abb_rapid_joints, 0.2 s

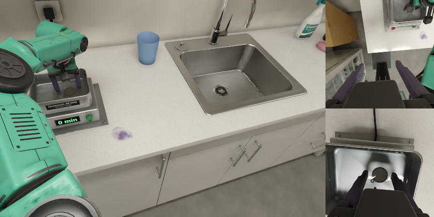R joints 109 -22 131 67 61 64 147, 595 -203 82, 7 0 -100, 0 -100 0, 56. L joints 144 14 -101 85 141 -99 70, 391 -5 374, 0 0 -100, 0 -100 0, 80. Torso joints 831. Camera -20 -260 674, 59 -30 -75, -34 -94 11
T_ROB_R: MoveAbsJ [108.7,-21.6,131.3,66.6,60.7,64.4,147.0], vmax, fine, tool0;
T_ROB_R: g_MoveTo 56.2;
T_ROB_L: MoveAbsJ [143.7,13.8,-100.7,84.9,141.3,-98.6,70.0], vmax, fine, tool0;
T_ROB_L: g_MoveTo 80.0;
Set_torso [830.5];

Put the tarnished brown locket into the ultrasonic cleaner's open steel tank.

T_ROB_R: MoveAbsJ [112.5,-22.5,130.5,68.4,60.4,67.5,146.4], vmax, fine, tool0;
T_ROB_R: g_MoveTo 56.4;
T_ROB_L: MoveAbsJ [143.8,13.9,-100.6,85.1,141.4,-98.6,70.1], vmax, fine, tool0;
